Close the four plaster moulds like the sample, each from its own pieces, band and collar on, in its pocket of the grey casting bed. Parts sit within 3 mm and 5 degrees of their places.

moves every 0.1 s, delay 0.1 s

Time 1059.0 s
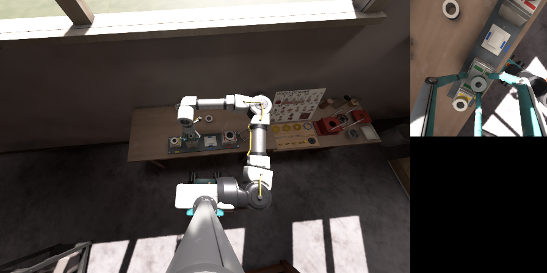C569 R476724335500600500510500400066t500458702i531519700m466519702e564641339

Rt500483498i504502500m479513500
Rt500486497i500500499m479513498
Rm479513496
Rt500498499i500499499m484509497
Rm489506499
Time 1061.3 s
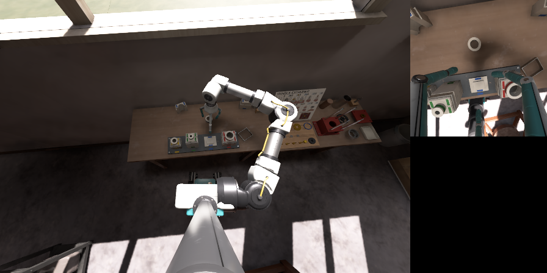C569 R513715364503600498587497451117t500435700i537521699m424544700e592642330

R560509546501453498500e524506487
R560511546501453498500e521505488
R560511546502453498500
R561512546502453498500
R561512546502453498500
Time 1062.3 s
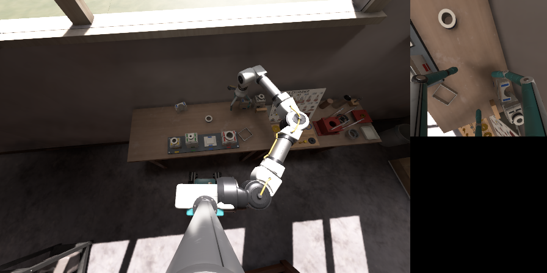C569 R564725405504600506567493574117t500435700i537521699m424544700e606649323

R539513529502469499500
R528512520502478499500
R516511511502487499500
R507511505
R501510501
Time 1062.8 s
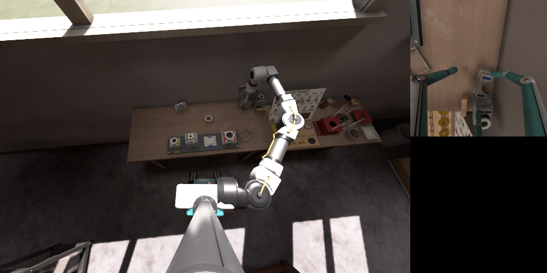C569 R579731417500600509531491595117t500435700i537521699m424544700e604653324

R499510499
R499508499
R499506498
R499503498
hold
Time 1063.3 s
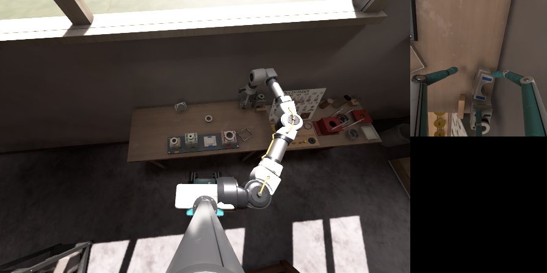C569 R580735418501600510529491595117t500435700i537521699m424544700e603655324

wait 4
R499498499
hold
hold
hold
R500499498
R500502498
R501508498
R501514498
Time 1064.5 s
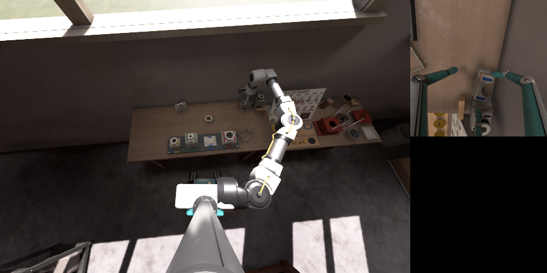C569 R580736417501600510529490595117t500435700i537521699m424544700e604656324

R501519499
R500521499
R499519498500499500500
R498513499
hold
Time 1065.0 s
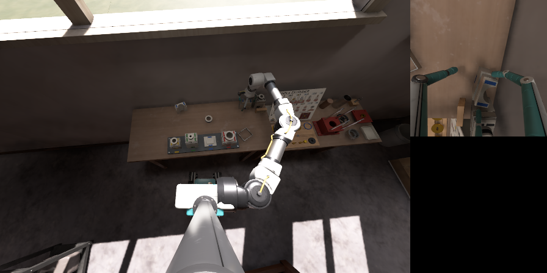C569 R581743417501600510529491595117t500435700i537521699m424544700e603659324

R499502498
hold
R499499498
hold
hold
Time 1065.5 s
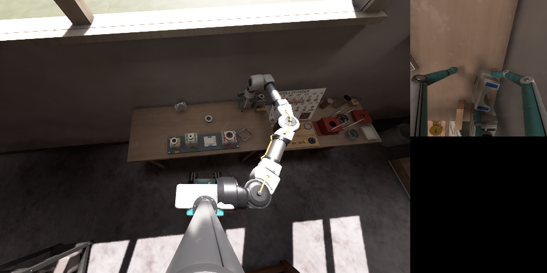C569 R581746417501600510528491595117t500435700i537521699m424544700e603660324

Ri487492501m512493502
Rm519489504
Ri487492501m517490503
Ri486493499m516491501
Ri484493499m519490502
Ri485496498m519492502
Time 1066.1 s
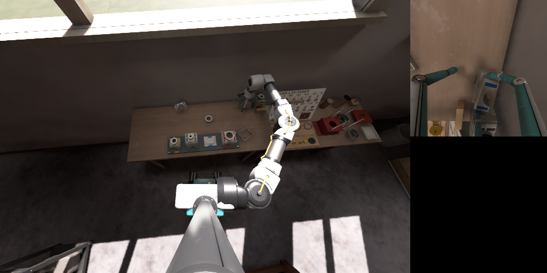C569 R581745417501600510528490595100t500435700i527513702m435535702e603660324

Ri486499498m519494502
R499500499500500500500i486501498
hold
hold
hold
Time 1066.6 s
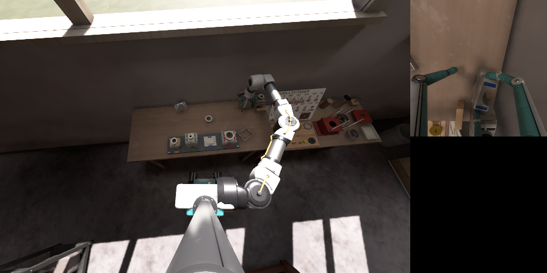C569 R581745418500599510529490595098t500435700i527511702m436534702e603660324

R499493498
R498487497
R495479494
R491474490
R483470480500499500500
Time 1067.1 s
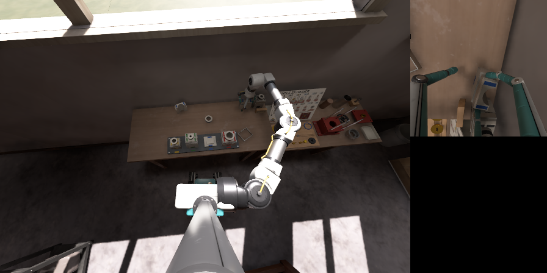C569 R580742416500600510528491595098t500435700i527511703m436534702e604659323

R476469471500498500500
R467468460e521483484
R461468452500498500500e521481483
R456469447500497500500
R454469445500497500500
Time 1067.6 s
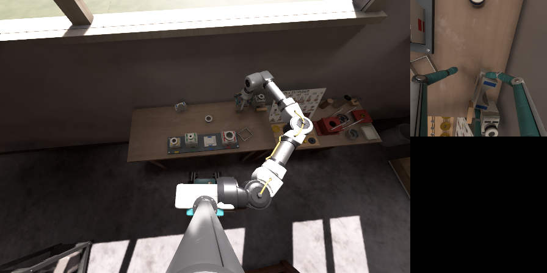C569 R569730403500599510526490596098t500435700i527511703m436534702e611652318

R453470445499497500500
R454470444499497500500
R453470445499497500500
R454472444499497500500
R454473444499497500500
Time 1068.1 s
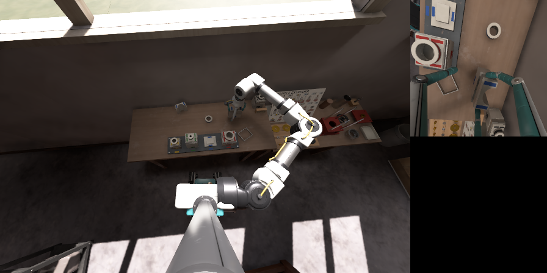C569 R550719380500599511522490597098t500435700i527511703m436534702e616647314

R454475444499497500500
R454478445499497500500e491487506
R454481445500497500500e488486508
R454485445500497500500
R454489445500497500500
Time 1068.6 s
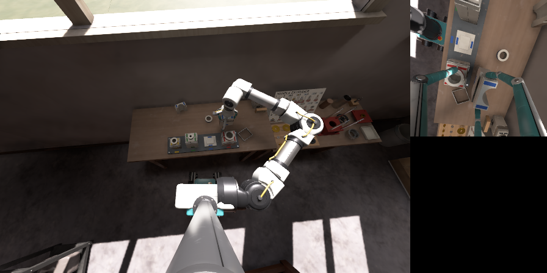C569 R531709357499599510518490598098t500435700i527511703m436534702e613641315

R454494444499497500500
R455500445499497500500
R457506448499497500500
R461512453500497500500e471499519
R469518462e475502516
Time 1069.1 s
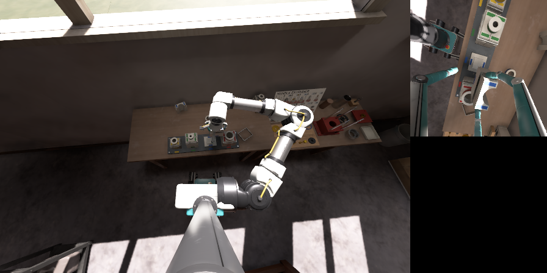C569 R513709335499599510514490599098t500435700i527511703m436534702e603638323

R477522472
R486526483
R493528491
R497529496
R499529498
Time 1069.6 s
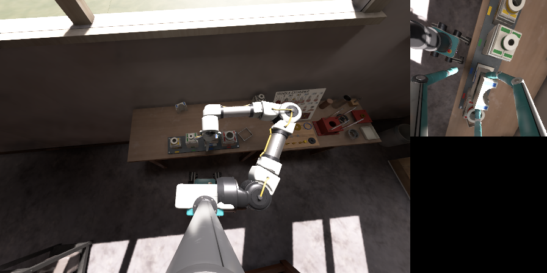C569 R506720326499599510512490599098t500435700i528511703m437534702e594640329

R499528498
R499526499500499500500
R499522499
R499517499
R499510499
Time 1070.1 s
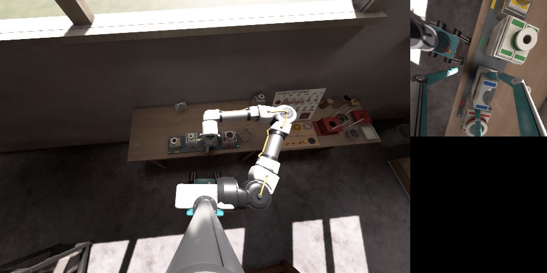C569 R506732326499600509512491599098t500435700i528511703m437534702e594648330

hold
hold
hold
hold
hold
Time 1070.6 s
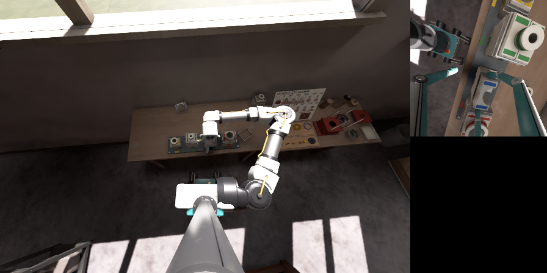C569 R506734326499600510512491599098t500435700i528511703m437534702e594649330

hold
R499499500500501500500
R500500502499502500500
R500501503
R499503503
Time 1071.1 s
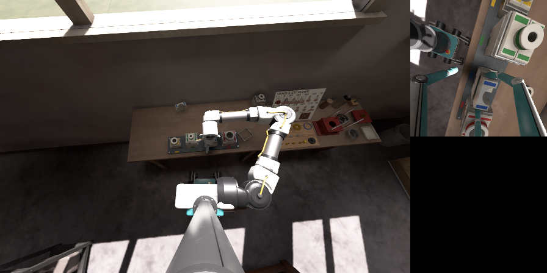C569 R506734327498600509513491599098t500435700i528511703m437534702e594650330

R499504501
R499505500500500499500
R499504500
R499504500
R498503501
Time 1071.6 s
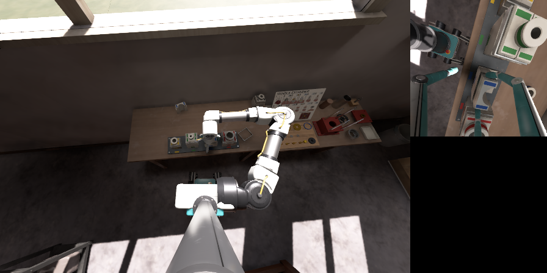C569 R506737328499600508513492599098t500435700i528511703m437534702e594651330

hold
R499502500
R499503499
R499503499
hold
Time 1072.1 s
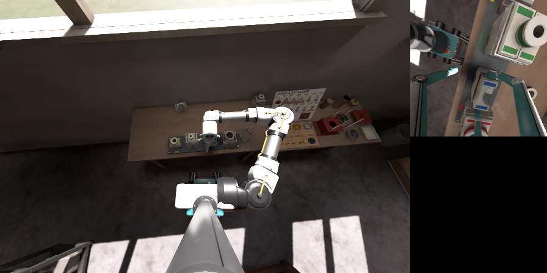C569 R506738328499600508513492599098t500435700i527511703m436534702e594652331

R499498499
hold
hold
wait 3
Ri514508500m493504500
Ri521512502
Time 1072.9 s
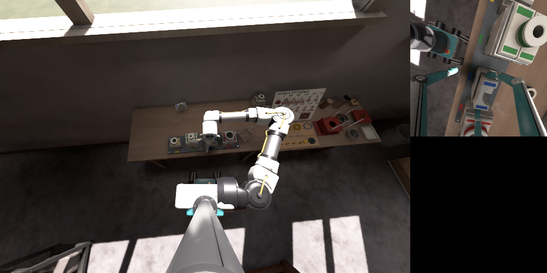C569 R506738328499600508513492599098t500435700i527511703m436534702e594652330

Ri521512501m492504500
R499500499500500500500i518512499m490507498
Ri511509497m492507498
R499500499i506507497m496505498
Ri501503498
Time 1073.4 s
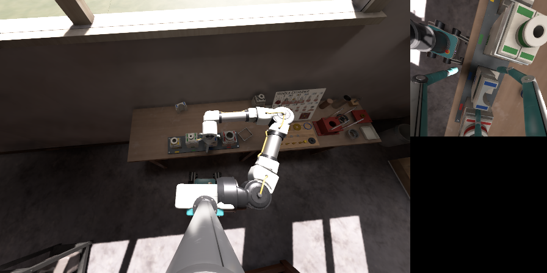C569 R506738328499600508513492599131t500435700i555529703m423543701e594652330

Ri500502498
Rm500500499
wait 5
R499500499
hold
hold
R499492499
R499484499
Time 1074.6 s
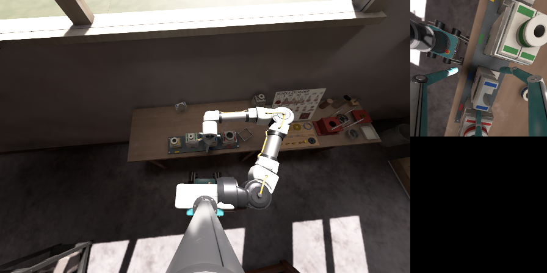C569 R506738328499600508513492599134t500435700i556533699m423544699e594652330

R499473499
R498466500
R495462504500499500500
R491462510500498500500
R483467522501495499500
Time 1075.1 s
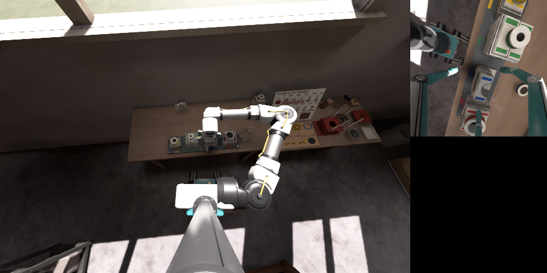C569 R506728329499600508513492599134t500435700i556533699m423544699e594647330

R474473535503493499500
R465481548504490499500
R458487558504489499500
R454493564505487500500e459496514
R452497566506487500500
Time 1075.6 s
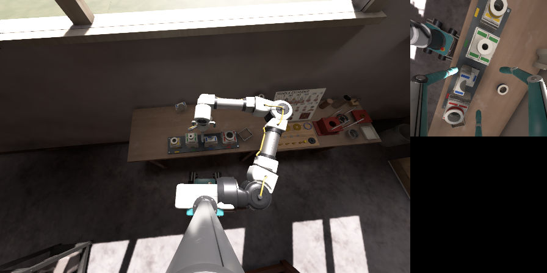C569 R495718344499599511503489599134t500435700i556533699m423544699e584642334

R452502567506486500500
R452505567506486500500
R452508568506486501500
R452510568507486501500
R453512568507486501500
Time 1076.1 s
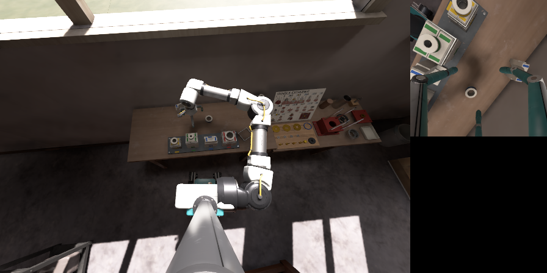C569 R475718373496599517483483597134t500435700i556533699m423544699e564643339

R453513567507487501500
R457514561506488502500
R462514554506489502500
R471514541505491501500
R480514529504494501500
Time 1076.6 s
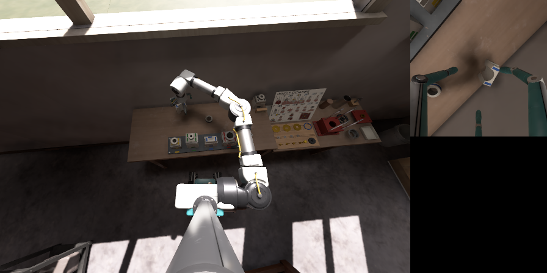C569 R457724400491597522466476591134t500435700i556533699m423544699e541650340

R488514516
R495514507
R498512502
R499511499
R499509498
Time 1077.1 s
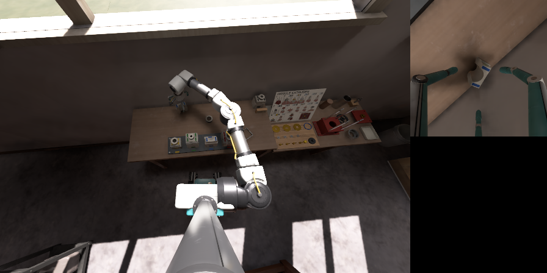C569 R452730408489596524461474588134t500435700i556533699m423544699e533654338

R499508498
hold
hold
hold
hold
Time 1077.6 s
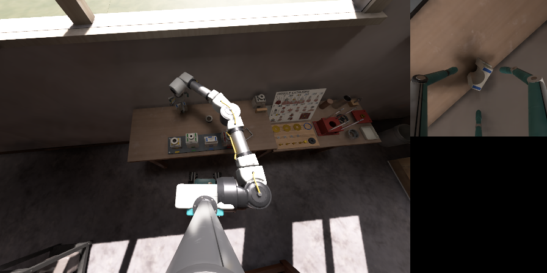C569 R452733408489596525462473588134t500435700i556533699m423544699e533656338

R499501499501499500500
R500505499
R500514499
R500522499
R500529499
R499531498
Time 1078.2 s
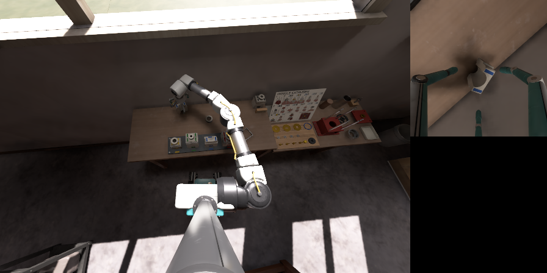C569 R452738408489596525461472588134t500435700i556533699m423544699e533658338

R499526499
R499519498
R499510499
hold
hold
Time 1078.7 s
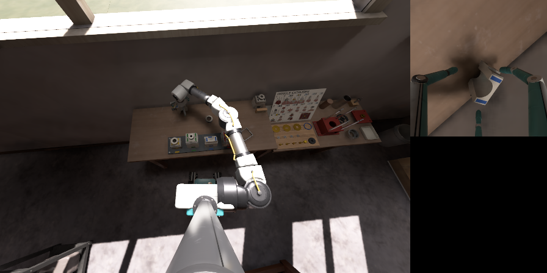C569 R452747408489596525461472588134t500435700i556533699m423544699e532663338

hold
hold
Ri479488500m511494502
Rm521488505
Ri481489500m521488504
Ri481490498m521488502
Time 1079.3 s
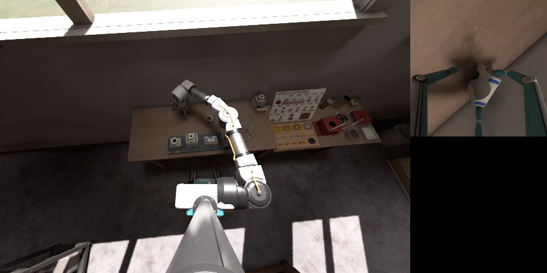C569 R452747408489596525461472588109t500435700i540523700m438536703e532664338

Ri480490497m521488501
Ri478491496m522489500
Ri479494497
Ri479497497m521493500
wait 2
R500493498
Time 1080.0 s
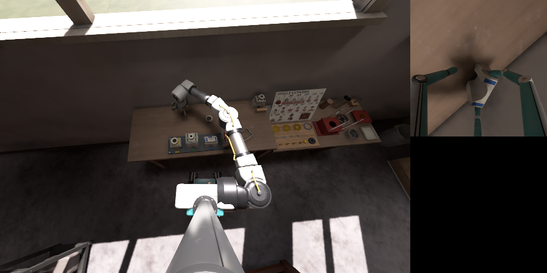C569 R452747408489596525461472588099t500435700i537516700m444529704e532663338

R501484497
R505473492
R509464486501501500500
R519461475501503500500
R527464465500505500500
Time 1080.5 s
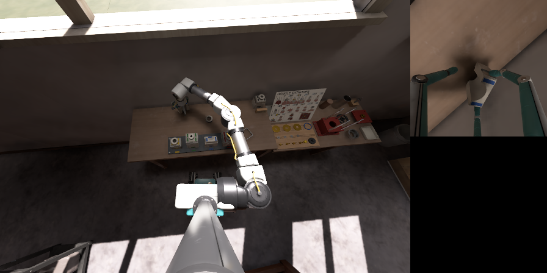C569 R454741406489596525461472588099t500435700i536515700m443528704e536659338

R535468456500506500500
R541472449499507500500
R543476446499507500500
R545480444499507500500
R544482444499507499500
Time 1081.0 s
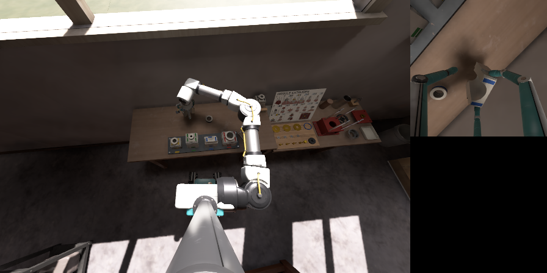C569 R468728389491596527469471591099t500435700i536515700m443528704e558649340

R544485444499507499500
R543486445499508499500
R544489445499508499500
R544491445499508499500
R544494445499507499500
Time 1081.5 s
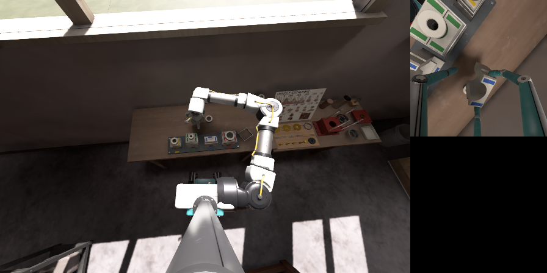C569 R486723367493596528478471593099t500435700i536515700m443528704e579643336

R542496447499507500500
R539499450500507500500
R532502458499506499500
R525506467499505499500
R515510479e513502493
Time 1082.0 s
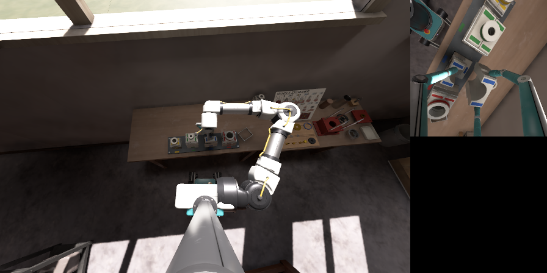C569 R504722346496596528488471595099t500435700i536515700m443528704e594641329

R508513487
R503515494
R500517497
R499519498
R499518499
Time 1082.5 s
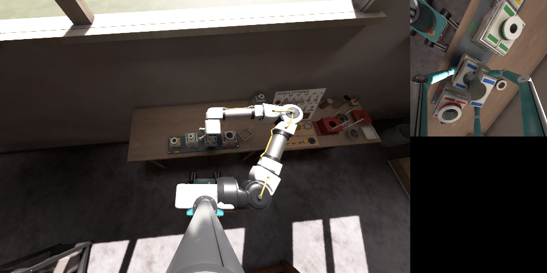C569 R508728341497596527490472596099t500435700i536515700m443528704e597643328

R499516499
R499513499
hold
R499503498
hold
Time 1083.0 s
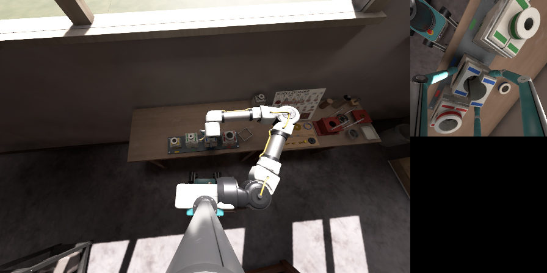C569 R508735341497596527490473596099t500435700i536515700m443528704e596647329

hold
hold
R498498499
R496498500500504499500
R494497501499509499500
R494498501498510499500
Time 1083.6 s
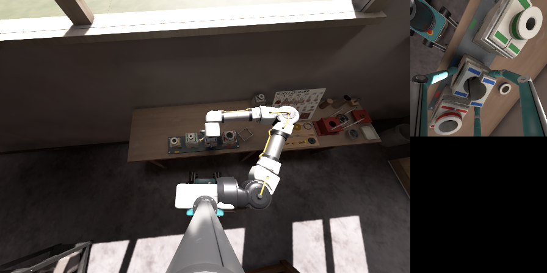C569 R508735341497596527491473596099t500435700i536515700m443528704e596647329

R496499499
R498501496
R499502495
R499503496
R499504498
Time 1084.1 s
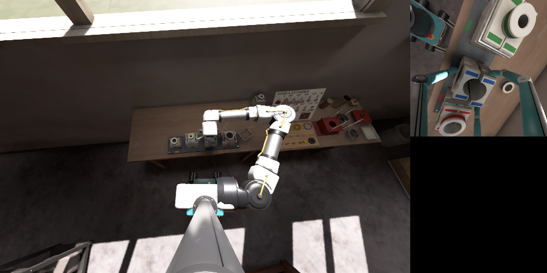C569 R507736341500597525499475597099t500435700i536515700m443528704e593648331

R499505498
R499505497
R499504496
hold
R499502497
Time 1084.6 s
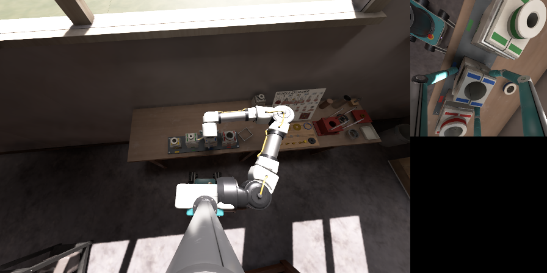C569 R507739340500597525499475597099t500435700i536515700m443528704e593650331

R499503498
R499504498
hold
hold
hold
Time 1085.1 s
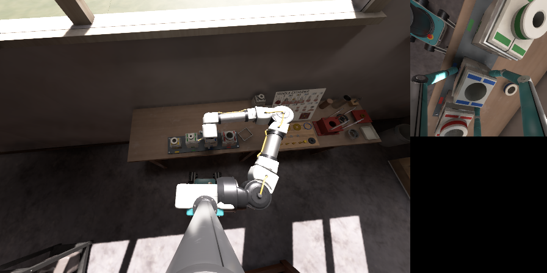C569 R507740340500597526499474597099t500435700i536515700m443528704e593651331

Rt500489500i519511500m497502500
Rt500491501i521512501m495503500
Rt500492501i521511500m494503500
R499500499t500493501i516509499m497501500
Rt500492500i506506499m502501498
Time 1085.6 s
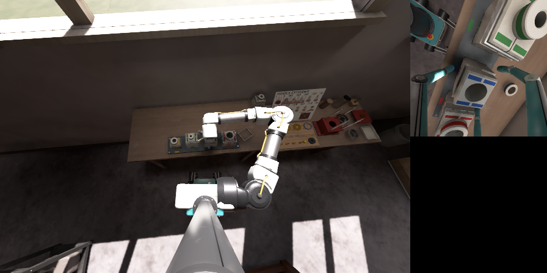C569 R507740340500597526499474597127t500424701i557527700m438531704e592651331

Rt500491500i500504500m501503498
Rt500491499i496502500m501503497
Rt500491499m502501498
Rt500493499m502500498
hold
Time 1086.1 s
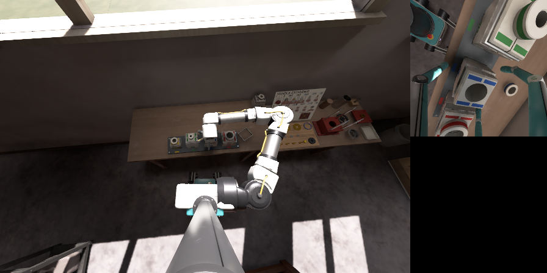C569 R507740340501597526499474597139t500408700i559533700m441534701e593651331

hold
R499492499
R501483500500501500500
R508470502499503500500
R519462504498507500500
R535459509497512500500
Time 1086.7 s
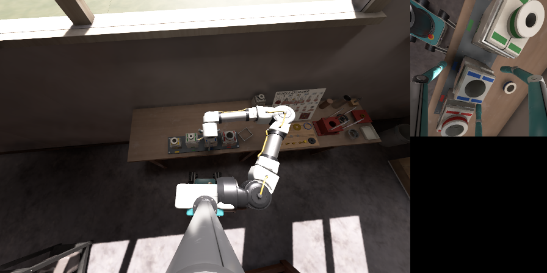C569 R508736340501597525500475597140t500406700i559533700m442534700e594648330

R550462512496517501500
R564469516494522501500e557489458
R573477519493525502500e557493452
R578485521493527502500
R580493521493527502500
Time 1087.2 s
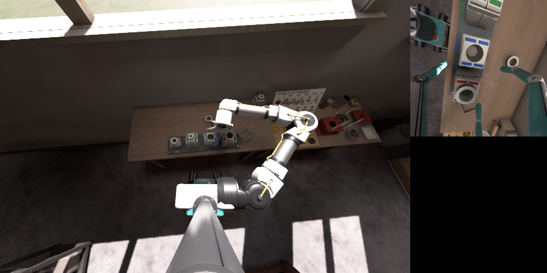C569 R530722345504598518525481595140t500406700i559533700m442534700e613642317

R581500521493528503500
R581507521494528503500
R581514521494528503500
R580520519495527504500
R573527517495524504500e520513467
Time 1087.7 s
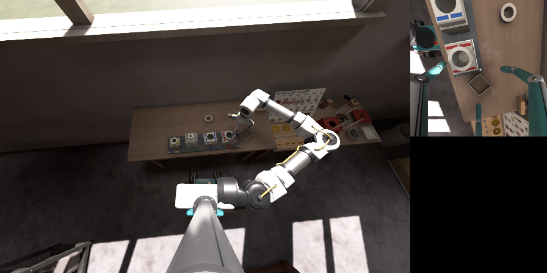C569 R563723354504600506561493579140t500406700i559533700m442534700e631646297

R563532515497521503500e515511473
R546537511498516502500
R531540507499511501500
R516542503
R506542501
